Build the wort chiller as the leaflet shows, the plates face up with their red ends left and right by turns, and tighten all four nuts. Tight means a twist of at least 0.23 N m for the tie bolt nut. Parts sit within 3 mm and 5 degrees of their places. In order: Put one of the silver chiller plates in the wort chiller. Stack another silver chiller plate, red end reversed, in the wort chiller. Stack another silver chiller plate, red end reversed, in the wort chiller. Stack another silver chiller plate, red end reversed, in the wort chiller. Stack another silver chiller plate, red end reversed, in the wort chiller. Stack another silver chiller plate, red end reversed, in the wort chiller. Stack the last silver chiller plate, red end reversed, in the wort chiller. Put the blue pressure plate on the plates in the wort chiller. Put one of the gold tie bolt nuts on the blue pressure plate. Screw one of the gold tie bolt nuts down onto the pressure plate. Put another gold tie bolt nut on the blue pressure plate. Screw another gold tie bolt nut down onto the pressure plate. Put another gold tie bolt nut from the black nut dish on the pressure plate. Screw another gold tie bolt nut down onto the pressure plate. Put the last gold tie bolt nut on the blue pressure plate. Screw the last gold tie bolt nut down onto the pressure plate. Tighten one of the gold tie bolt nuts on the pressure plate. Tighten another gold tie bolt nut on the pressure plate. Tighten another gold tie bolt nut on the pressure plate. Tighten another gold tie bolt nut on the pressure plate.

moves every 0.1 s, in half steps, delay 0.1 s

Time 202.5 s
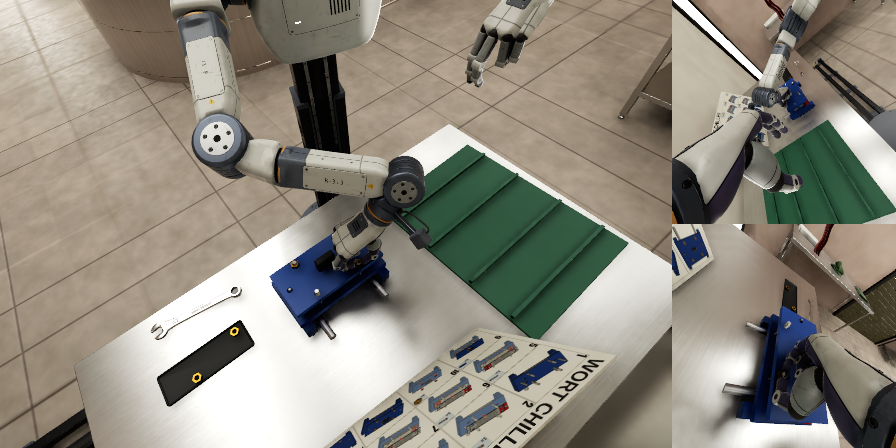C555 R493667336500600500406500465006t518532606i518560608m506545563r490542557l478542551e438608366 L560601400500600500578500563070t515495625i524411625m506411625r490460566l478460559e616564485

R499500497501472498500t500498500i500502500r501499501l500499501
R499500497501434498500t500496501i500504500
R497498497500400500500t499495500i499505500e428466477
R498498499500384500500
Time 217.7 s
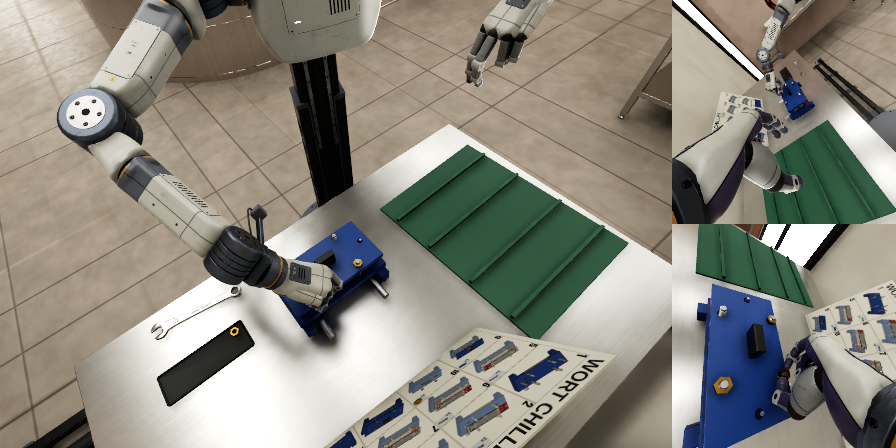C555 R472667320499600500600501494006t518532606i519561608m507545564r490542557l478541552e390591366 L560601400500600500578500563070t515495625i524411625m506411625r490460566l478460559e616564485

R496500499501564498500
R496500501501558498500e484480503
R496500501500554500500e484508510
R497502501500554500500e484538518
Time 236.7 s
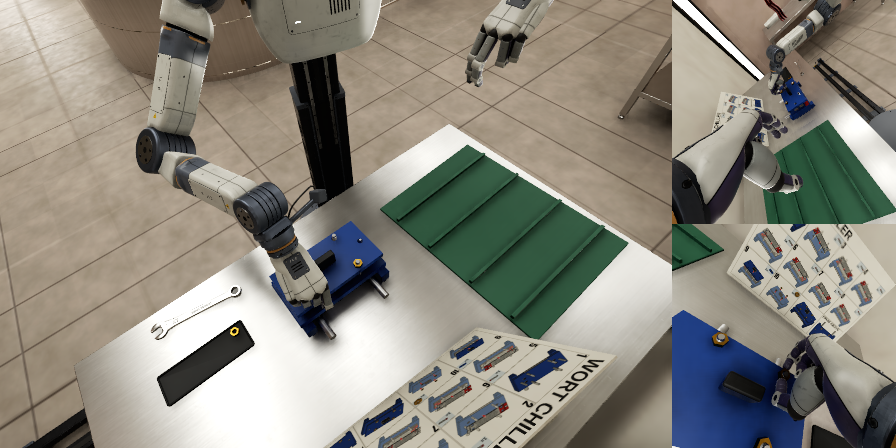C555 R472667320500600500561500421008t518530607i518562609m507544563r490541557l478541552e391627388 L560601400500600500578500563070t515495625i524411625m506411625r490460566l478460559e616564485

R501498498500400500500t500499499i500503499m500499507r500499504l501499505
R502500501500396500500t500501499m500499507r500500506l500500504
R502500501501392498500i500499500m500500505l500500502
R504500501503388499500l500500502
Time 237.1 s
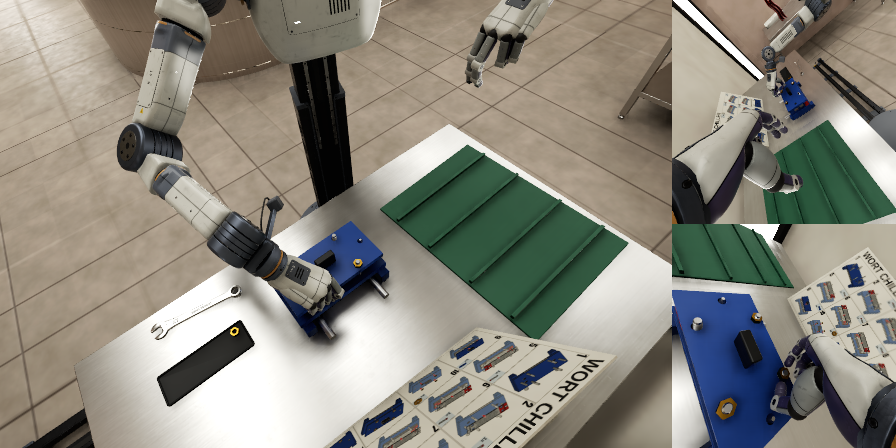C555 R472667319499600500598501480014t517526607i518567608m507543570r490540562l479540556e392618380 L560601400500600500578500563070t515495625i524411625m506411625r490460566l478460559e616564485

R504500501503384499500m500501502r500500502
R505500504502382501500l500500502
R503500503500380500500e618444446
R501496503500400500500
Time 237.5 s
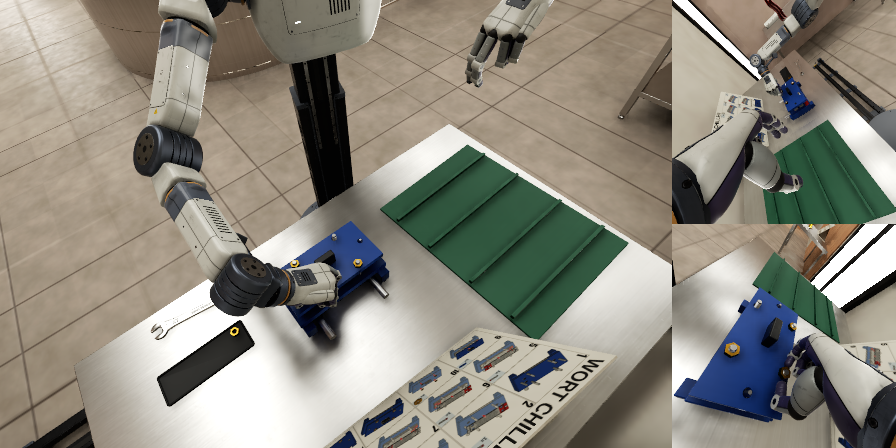C555 R472667320500600500583500556013t517527606i517566608m507544574r490540566l478540558e410612369 L560601400500600500578500563070t515495625i524411625m506411625r490460566l478460559e616564485

R499496502501444503500
hold
hold
hold
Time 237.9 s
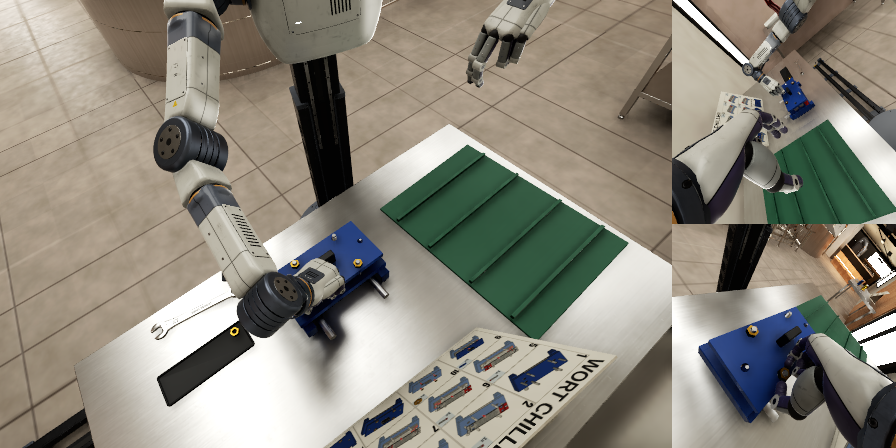C555 R473667320500600500549500587014t517527606i517566608m507544574r490540566l478539559e423605364 L560601400500600500578500563070t515495625i524411625m506411625r490460566l478460559e616564485

hold
hold
R502500501500502500500t500505500i500495500
R500500500500504500500
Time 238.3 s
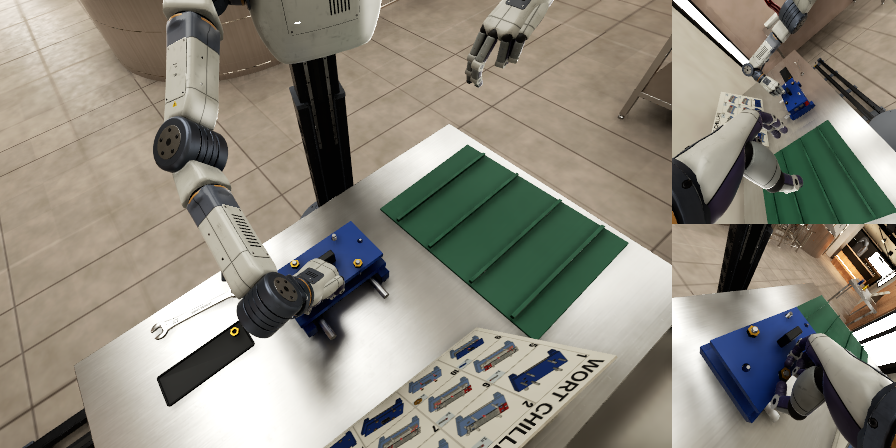C555 R473667320500600500549500587014t517527606i517566608m507544574r490540566l478539559e423605364 L560601400500600500578500563070t515495625i524411625m506411625r490460566l478460559e616564485

R498500499500506500500i500495500
R498500499500516500500i500496500
R501502498500554500500t500501500i500499500
R499502497500594500500t501500499i501497498
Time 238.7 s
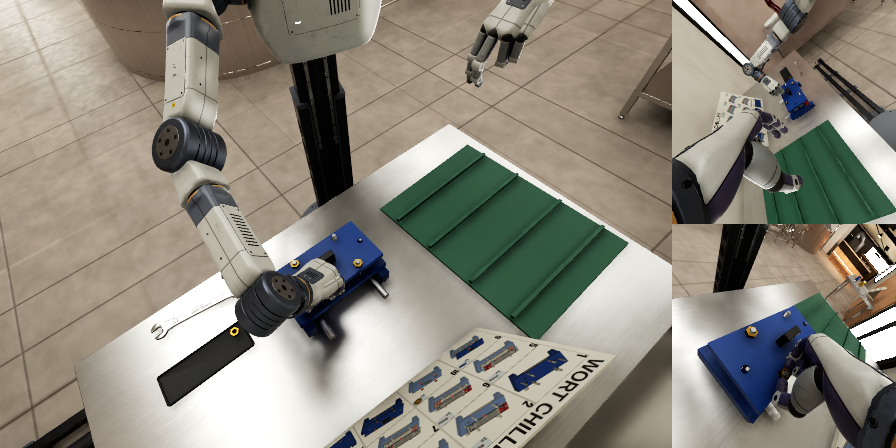C555 R473667320499600500554500584006t517532606i518562608m507544574r490540566l478539559e422606364 L560601400500600500578500563070t515495625i524411625m506411625r490460566l478460559e616564485

R494500498500614500500t501507496i502491495m500500498r500500498l501500499e380544547
R494498498499620497500t502513493i503486492m500500497r500500497l501500497
R496498499499616497500m500500497
R498498499499614497500t501511495i501487494m500500497r500500497l501500498e422534559
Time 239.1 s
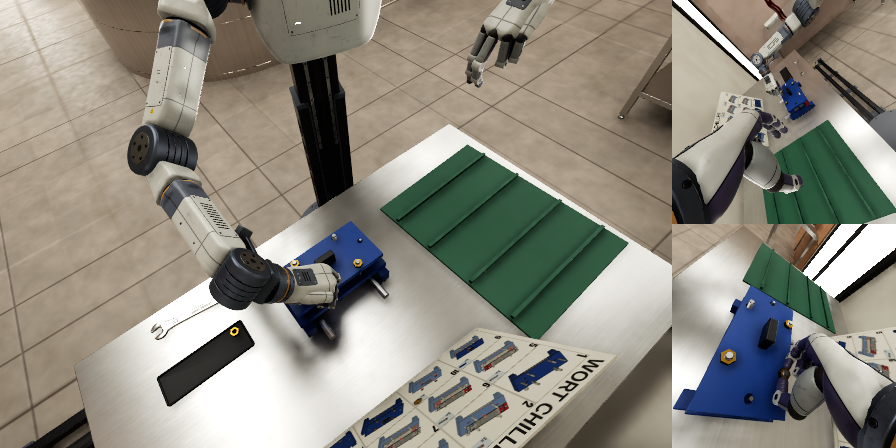C555 R472667320498600500596501528005t517533605i519560607m507544572r490540564l479539558e401614372 L560601400500600500578500563070t515495625i524411625m506411625r490460566l478460559e616565485

R499498502499608497500t501510496i500488495m500500497r500500497l500500498e463560568
R498498499499606497500t501509496i501489495m500500497r500500497l500500498e493574573
R498500499499608497500t501507496i502491495m500500497r500500497l500500498
R498500499498610499500t501506497i502492496m500500497r500500497l500501498
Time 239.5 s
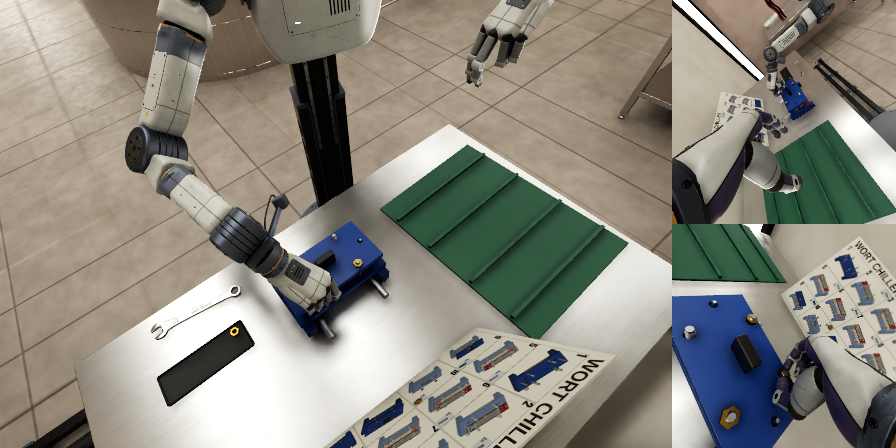C555 R472667320500600501588501453004t518533606i518560608m507544568r490540561l479540555e392624385 L560601400500600500578500563070t515495625i524411625m506411625r490460566l478460559e616564485

R500498500498592499500t500504498i501494497m500500497l500501498
R500498500498556499500m500500497r500501498l500501498
Rt500503498i501494497m500501498
Ri501495497m500501498l500501499
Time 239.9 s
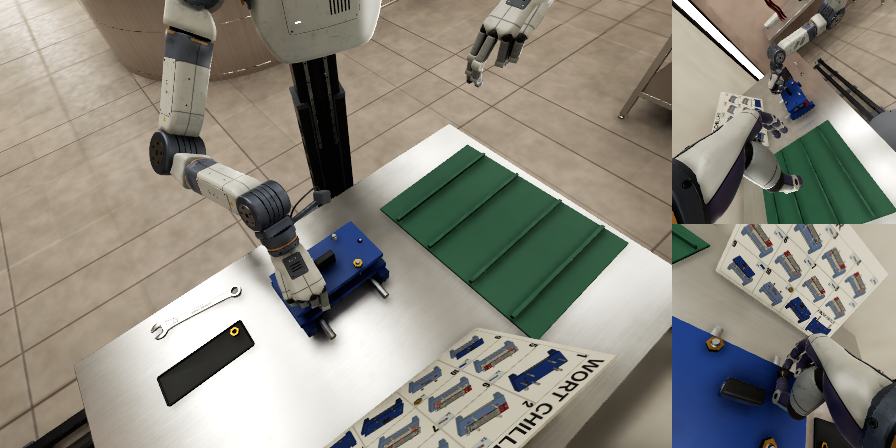C555 R472667320501600500546500411005t518533606i518560608m507544564r491540558l479541552e396633393 L560601400500600500578500563070t515495625i524411625m506411625r490460566l478460559e616564485

Rr499501499
Rt500502499i501496498
R503500499499496502500t500501499i501498499
R503500499499488502500t500499500i500501500m500500501r501499501l500499500
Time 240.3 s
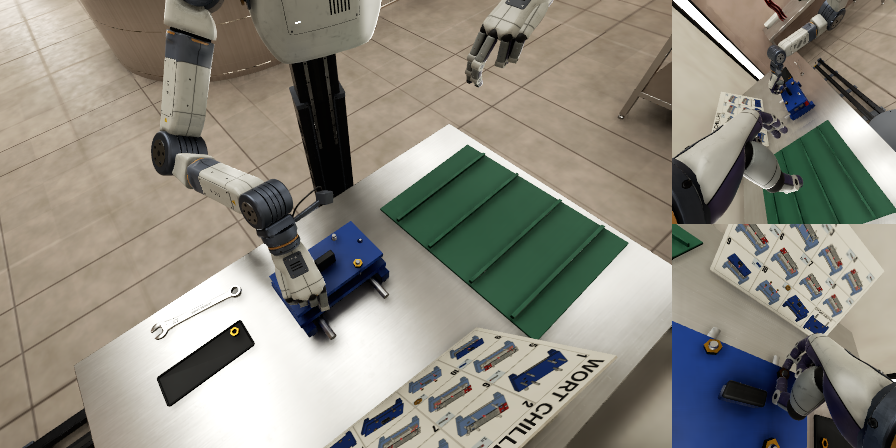C555 R472667320501600500545500411006t518532606i518560609m507545563r490541557l478542551e396633393 L560601400500600500578500563070t515495625i524411625m506411625r490460566l478460559e616564485

R503500499502456501500t500497501i499503500
R503502499502418501500t500495501i499505500e469462471
R501502498500398500500t499494499i499506499m500499504r500500503l500500502
R501500498501394498500t499498499m500498507r499499504l501499503
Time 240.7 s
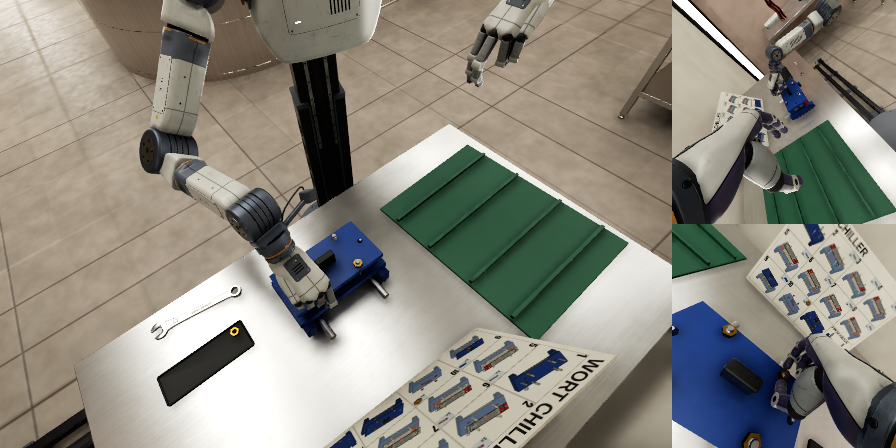C555 R472667320499600500575501434012t518528607i518564609m507545564r491540558l478541551e393629389 L560601400500600500578500563070t515495625i524411625m506411625r490460566l478460559e616564485

R500500500501392498500i500501499m500499507l501498504
R502498501501390498500m500500506r499501504l501499505
R504500501500386500500r500501504
R504500501502382501500m500500503l500500503
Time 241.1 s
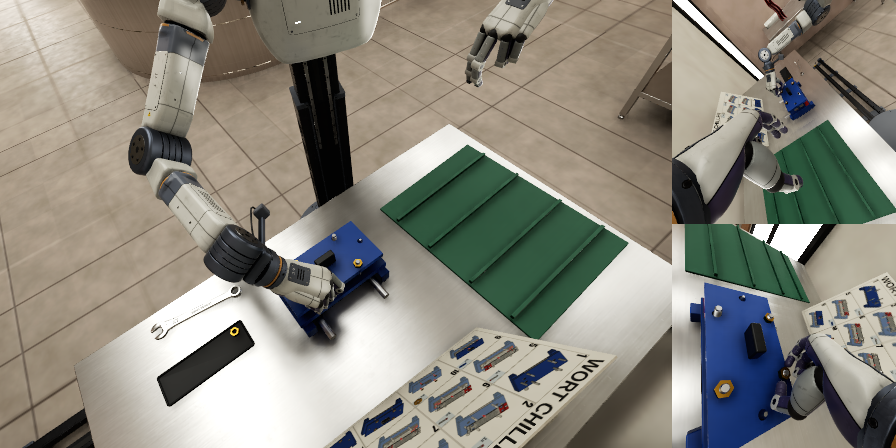C555 R472667320499600500600501504013t517527606i517566607m507543572r490540563l479539557e396621380 L560601400500600500578500563070t515495625i524411625m506411625r490460566l478460559e616564485

R503500503502380501500r500500502
R503498503502380501500l500500501e612436440
R501498503502394501500r500500501l500500501
R500496500502434501500
